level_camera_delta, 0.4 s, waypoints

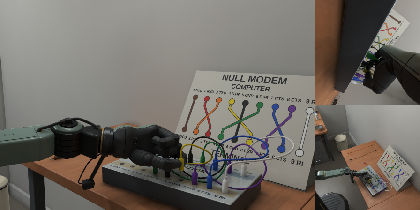R 59 242 656, 85 19 -49, 51 -8 85, 0, tips 19 45 129, 25 66 132, 8 54 75, -13 52 67. Base. Camera 326, 0 17 99, 100 0 0

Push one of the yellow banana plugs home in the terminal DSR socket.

R500498500500500500500t504509495i502490493m500501500r500500499 B500500500
